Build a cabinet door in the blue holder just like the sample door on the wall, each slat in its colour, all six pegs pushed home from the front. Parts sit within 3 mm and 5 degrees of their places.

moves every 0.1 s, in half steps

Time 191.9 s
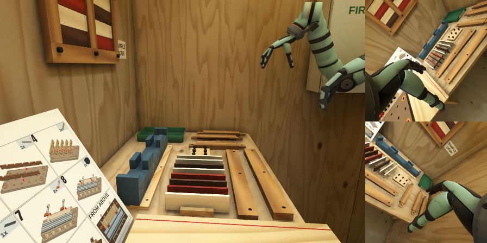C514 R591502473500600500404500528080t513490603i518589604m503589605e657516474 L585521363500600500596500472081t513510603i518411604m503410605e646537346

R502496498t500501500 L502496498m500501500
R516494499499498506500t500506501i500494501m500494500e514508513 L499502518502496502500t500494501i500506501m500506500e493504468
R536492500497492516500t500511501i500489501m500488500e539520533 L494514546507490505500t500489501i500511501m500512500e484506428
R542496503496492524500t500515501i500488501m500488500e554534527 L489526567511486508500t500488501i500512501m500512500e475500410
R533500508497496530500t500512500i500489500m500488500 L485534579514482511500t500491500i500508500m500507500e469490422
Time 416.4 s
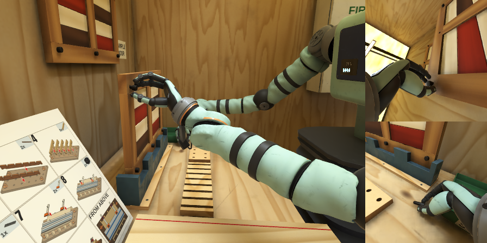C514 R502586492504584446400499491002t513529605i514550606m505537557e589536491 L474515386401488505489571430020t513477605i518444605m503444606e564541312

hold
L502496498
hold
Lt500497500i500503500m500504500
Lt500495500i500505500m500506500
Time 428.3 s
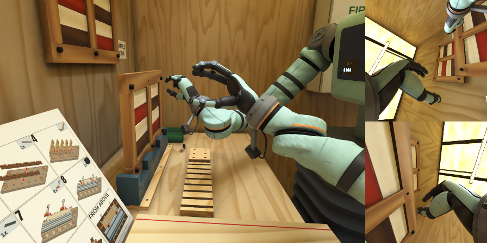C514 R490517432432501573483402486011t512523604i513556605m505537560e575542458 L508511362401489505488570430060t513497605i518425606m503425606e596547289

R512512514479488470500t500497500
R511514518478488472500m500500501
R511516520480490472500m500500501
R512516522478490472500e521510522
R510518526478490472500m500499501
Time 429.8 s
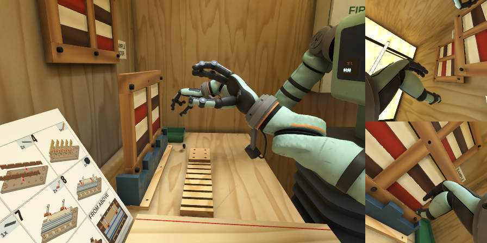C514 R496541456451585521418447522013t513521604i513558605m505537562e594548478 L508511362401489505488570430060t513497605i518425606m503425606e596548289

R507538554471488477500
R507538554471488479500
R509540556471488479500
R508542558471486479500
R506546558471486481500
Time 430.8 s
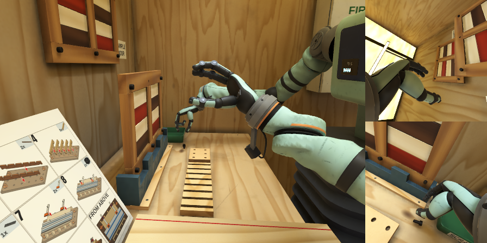C514 R501568486490590458401494510013t513521604i513558605m505537562e602535500 L508511362401489505488570430060t513497605i518425606m503425606e596548289

R507542540473480489500
R508540526479484492500
R506534511487490496500
R504520503
hold
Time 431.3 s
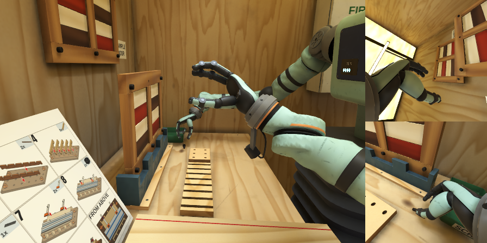C514 R502577490499584445400500500013t513521604i513558605m505537562e596534498 L508511362401489505489570430060t513497605i518425606m503425606e596548289

hold
hold
hold
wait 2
R503496496
hold
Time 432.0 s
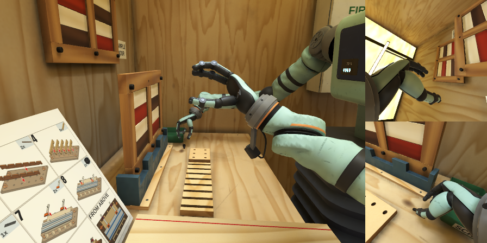C514 R502577490499584446400500501013t513521604i513558605m505537562e597534498 L508511362401489505488570430060t513497605i518425606m503425606e596548289

hold
hold
R500510498500498500500
R500522498
R500526498500498500500
R500526498
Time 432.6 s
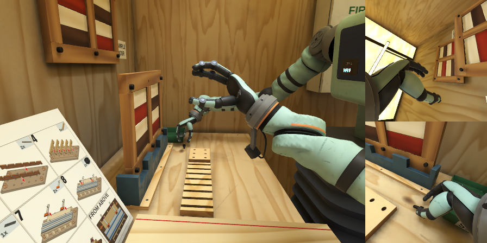C514 R502582490500584445400500499013t513521604i513558605m505537562e595535497 L508511362401489505489570430060t513497605i518425606m503425606e596548289

R502520500
R502514500
R502506498
R502500498
hold
hold
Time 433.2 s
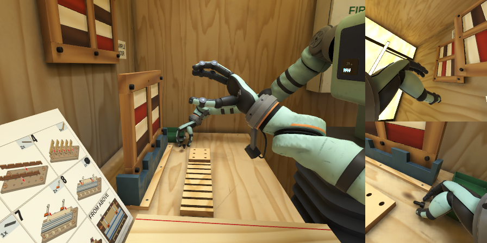C514 R502586490500584446400500499013t513521604i513558605m505537562e594536495 L508511362401489505488570430060t513497605i518425606m503425606e596548289

Rt500504500i500495500
R502498500
Rt500505500i500494500
Rt499504500i500494500
Rt499504500
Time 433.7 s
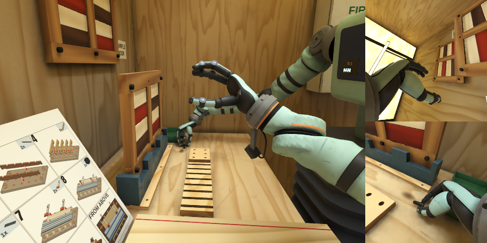C514 R502586490500584446400500499005t513526604i513551606m505536562e594536495 L508511362401489505488570430060t513497605i518425606m503425606e596548289

Rt499504500
Rt500502500i501496499
Rt500506498i501492497m500500498
Rt500507497i501490496m500500497
Rt500508497i501492497
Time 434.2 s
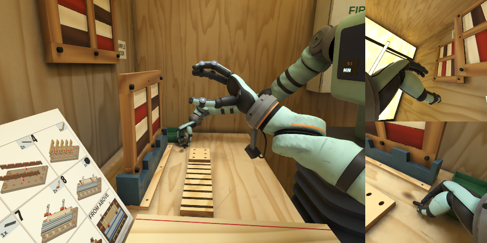C514 R502586490500584446400500499003t513527604i513547605m505537560e594536495 L508511362401489505488570430060t513497605i518425606m503425606e596548289

Ri501492498m500500497
R502492498t500506499i501495499
R502488498t500504499i501496499m500500497
R500482500t500505499
R500478498m500500499
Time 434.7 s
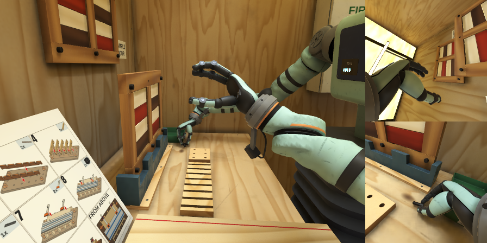C514 R502584490500584446400500499003t513527604i514548606m505537556e594536496 L508511362401489505488570430060t513497605i518425606m503425606e596548289

R502476498i500496499
R502476498
R502482498
hold
hold
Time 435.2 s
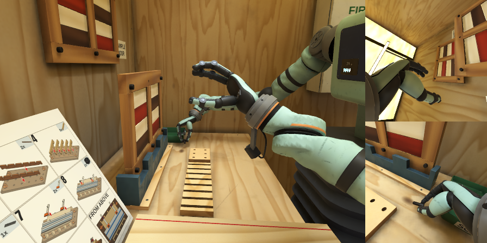C514 R503580490500584446400500499003t513527604i513549606m505537556e595535497 L508511362401489505488570430060t513497605i518425606m503425606e596548289

R501472494506504503500
R500446486511510506500
R500436478519516507500
R499434469525520510500t501505499i501494498
R498436463528520515500t501506499e521502508
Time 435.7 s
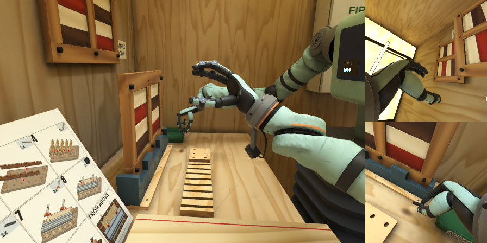C514 R502566486488591461401492512003t513527604i513548606m505537556e602533502 L508511362401489505488570430060t513497605i518425606m503425606e596548289

R495438461528520515500t501507498i501493497m500500499e509510495
R493440460528520515500t501508498i501493498e496514487
R493442460530518515500t501509497i501492497m500500498e488518478
R493444458530518515500
R493446456530518515500m500501498
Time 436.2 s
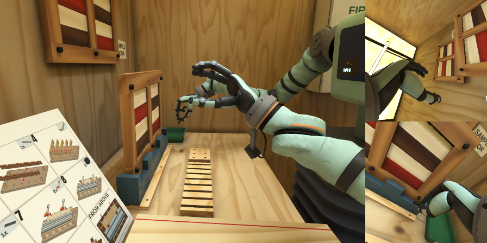C514 R499551476470595492407473524002t513527604i513548605m505537555e601537498 L508511362401489505488570430060t513497605i518425606m503425606e596548289

R491450456530516517500
R491452456530514517500
R491454456532514518500
R491456456531514519500
R492458454529512519500
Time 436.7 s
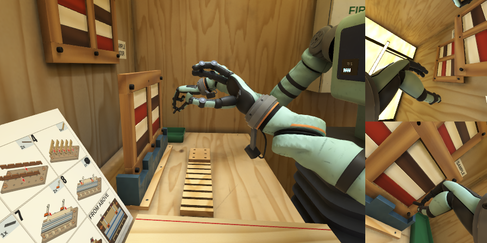C514 R495539465455586523417450526003t513528604i513548605m505538554e593543486 L508511362401489505489570430060t513497605i518425606m503425606e596548289

R492460454529512521500
R492464454529512523500t502507498i501493498e469502466
R491466456529510523500t502508498i501492498
R491466458528510525500t502507498i501493498
R491468458528508525500t501505499i501495499
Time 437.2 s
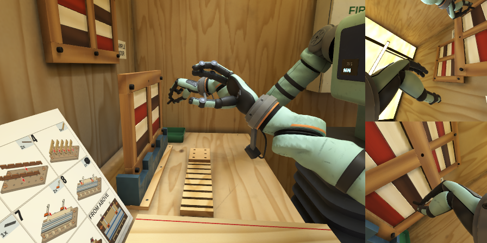C514 R492529453442565549433427517003t514527604i513548606m505538553e585544476 L508511362401489505489570430060t513497605i518425606m503425606e596548289

R493472460526508527500t500504499i501496499m500499502
R492474462526508529500
R492476462524508528500m500499503
R494476464524508528500e473488479
R494478464524508528500
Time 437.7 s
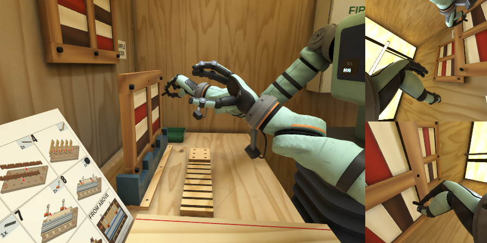C514 R489521443433534566456410502003t514527604i514549606m505536557e578542469 L508511362401489505489570430060t513497605i518425606m503425606e596548289

R493480468521508530500
R495482471521508530500
R497484471521508530500
R496484473519508532500
R496484475519508532500
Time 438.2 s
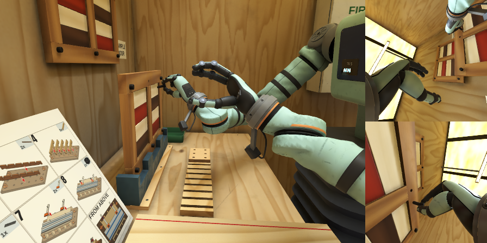C514 R487516435434500575483402486003t514527604i514549606m505537557e572540461 L508511362401489505489570430060t513497605i518425606m503425606e596548289

R498486477519508530500
R495486479517508529500
R488490488512506522500t500505499i500494498
R481494495506504513500
R488494500t501506498i501493497m500501499
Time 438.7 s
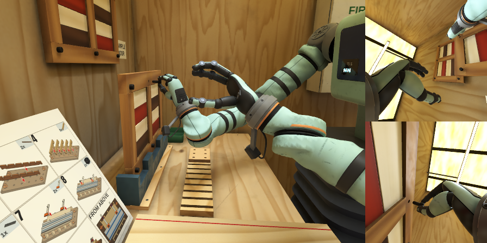C514 R484513430441478578502403474003t513527605i513548606m505537557e567536451 L508511362401489505489570430060t513497605i518425606m503425606e596548289

R498496502500500500500t501508498
Rt501507498i501494498m500500498
Rt500505499i500496499m500500499
Rm500500501
hold
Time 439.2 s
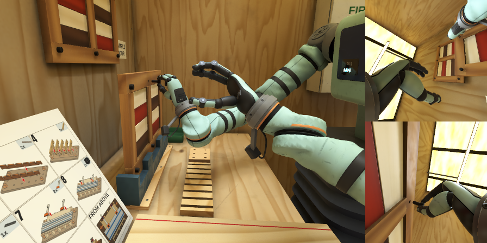C514 R483513431441478578502403474003t513527605i513549606m505537556e567536450 L508511362401489505488570430060t513497605i518425606m503425606e596548289

hold
R503496505
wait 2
R502498502
hold
R500496500500502500500
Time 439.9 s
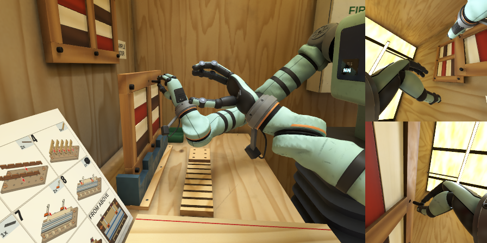C514 R483513431441478578502403474003t513527605i513549606m505537557e567536451 L508511362401489505488570430060t513497605i518425606m503425606e596548289

R498496500500506500500
R498498502500506500500
R498498502500506500500
R498496500
hold
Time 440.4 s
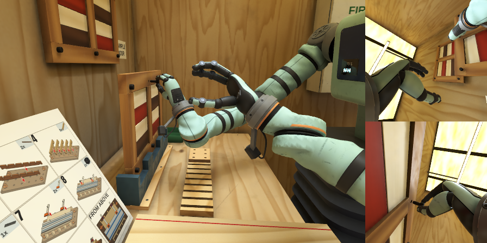C514 R482513431445478581501403474003t513527605i513549606m505537557e565534447 L508511362401489505489570430060t513497605i518425606m503425606e596548289

hold
hold
R501496504500500498500
R499496504499500496500
R497498504
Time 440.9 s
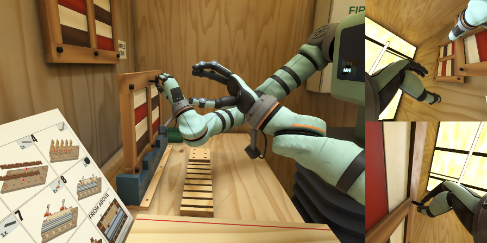C514 R482513431445480581499403475003t513527605i513549606m505537557e565534448 L508511362401489505488570430060t513497605i518425606m503425606e596548289

R497498504
R496496501
R496496501
R495496503
R493496503
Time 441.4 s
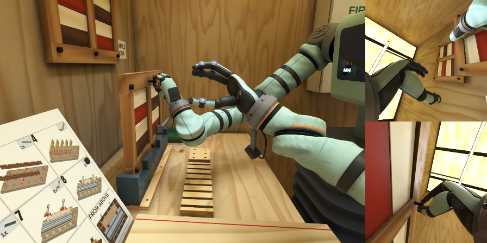C514 R480513431445480581499403475003t513527605i513549606m505537557e564533447 L508511362401489505488570430060t513497605i518425606m503425606e596548289

R491498503
R491498503
hold
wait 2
Rt500502499i500498499
Rt500499500i500499500
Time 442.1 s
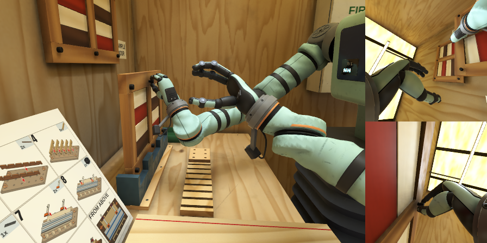C514 R478513432445480581499403475003t513527604i513549606m505537557e563532445 L508511362401489505488570430060t513497605i518425606m503425606e596548289

Ri500501500
Rt500499500i500502500
R502496502t500498500i500503500
Rt500497500i499503500
Rt500496500i499506500m500500502
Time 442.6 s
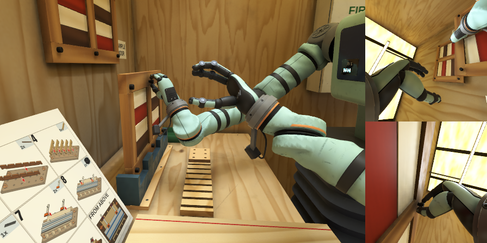C514 R478513432445480581499403475008t513524605i513552606m505537557e563532445 L508511362401489505488570430060t513497605i518425606m503425606e596548289

Rt500499500i500504500
hold
Rm500500502
R506498501
R512498500m500500502
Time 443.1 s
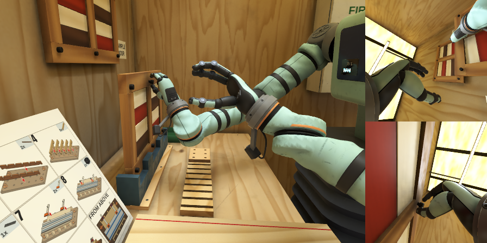C514 R478513431444480581499403475011t513523605i513556606m505537560e563532445 L508511362401489505488570430060t513497605i518425606m503425606e596548289

R518500501
R520504503m500500501
R517510507m500500501
R509516510
R501514508
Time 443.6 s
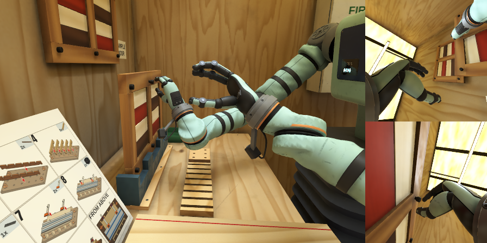C514 R481516433444480581499403475011t513523605i513556606m505537561e566535447 L508511362401489505488570430060t513497605i518425606m503425606e596548289

R497506506m500499501
R494498501
R492496501
R491496503
R493498503
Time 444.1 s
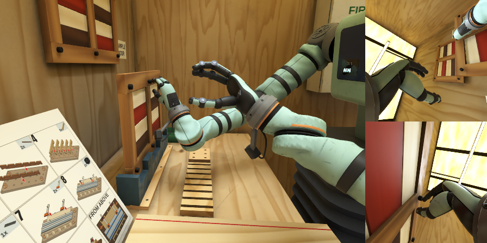C514 R479517433445480581499403475010t513523605i513556606m506536562e565534445 L508511362401489505488570430060t513497605i518425606m503425606e596548289

R495498503i500500499
hold
R504496501
R510496500i500498500
R516498501
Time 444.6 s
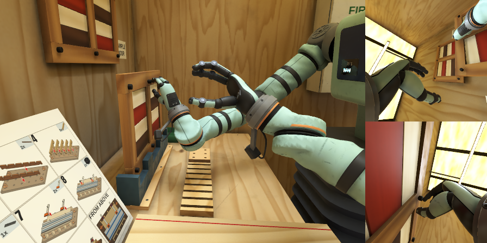C514 R479517433444480581499403475010t513523605i513556605m506536562e565534445 L508511362401489505488570430060t513497605i518425606m503425606e596548289

R518498501e504504515
R514496500
R508496501
hold
Ri500501500
hold
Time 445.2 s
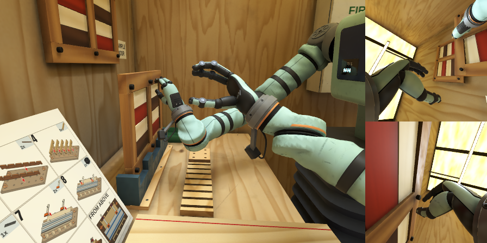C514 R481517433444480581499403475010t513523605i513555605m506536562e566535447 L508511362401489505488570430060t513497605i518425606m503425606e596548289

R500496502
R498494502
R496492501
R494494501
R494496501
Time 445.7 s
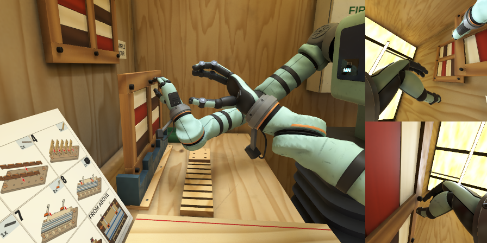C514 R480516433445480581499403475010t513523605i513556605m506536562e565533446 L508511362401489505488570430060t513497605i518425606m503425606e596548289

R493498503
R495498503
R496496501
R498496502
hold
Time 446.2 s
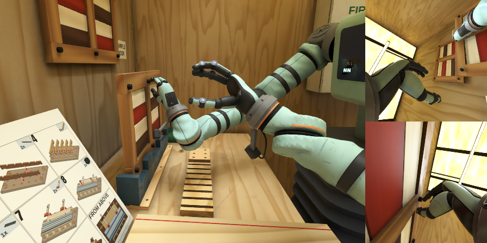C514 R478516433445480581499403475010t513523605i513556605m506536562e563532445 L508511362401489505488570430060t513497605i518425606m503425606e596548289

R506498503
R512498502
R518496501
R520496499
R518498499
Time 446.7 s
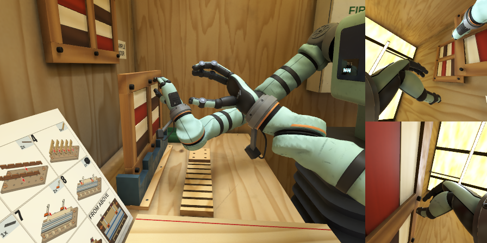C514 R481517432444480581498403475010t513523605i513556605m506536562e565534447 L508511362401489505488570430060t513497605i518425606m503425606e596548289

hold
R504496503
hold
hold
R528498503t500494500i500505500
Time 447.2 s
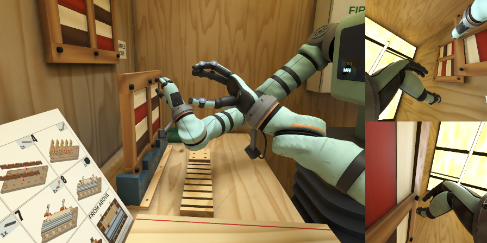C514 R481517433444480581499403475010t513523605i513556605m506536562e566535448 L508511362401489505488570430060t513497605i518425606m503425606e596548289

R556498507t500488500i500511500
R574500529t500484500i500515500
R580502552502502500500t500485500i500515500
R580500566502502500500
R575496572e555514584
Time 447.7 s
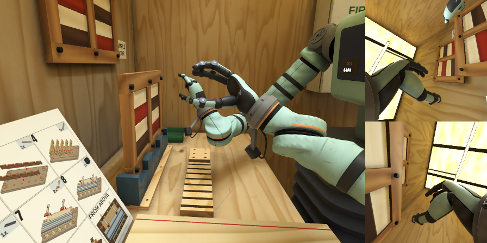C514 R502517444444480580497403474039t513504605i513575606m505536562e578543466 L508511362401489505488570430060t513497605i518425606m503425606e596548289

R566494564i500501500
R555492548
R532494528
hold
R504496501500500502500
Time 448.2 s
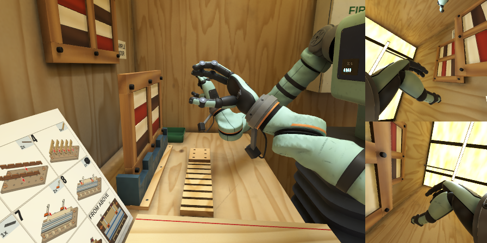C514 R511517452444480581498403474040t513503605i513576606m505536562e587544478 L508511362401489505488570430060t513497605i518425606m503425606e596548289

hold
hold
hold
hold
hold
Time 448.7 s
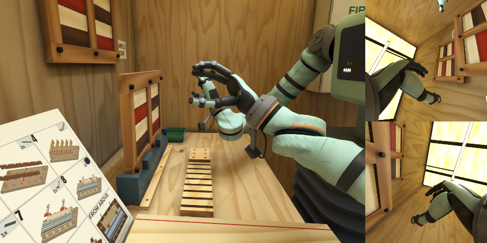C514 R511516452444480580498403474040t513503605i513576606m505536562e588545478 L508511362401489505488570430060t513497605i518425606m503425606e596548289

hold
hold
hold
hold
hold
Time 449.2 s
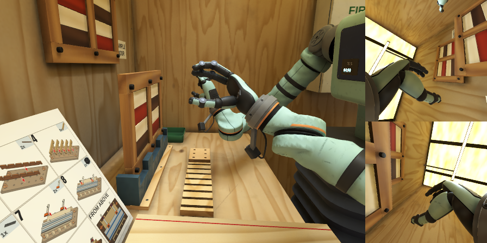C514 R511516452444480580498403474040t513503605i513576606m505536562e588545478 L508511362401489505488570430060t513497605i518425606m503425606e596548289

done
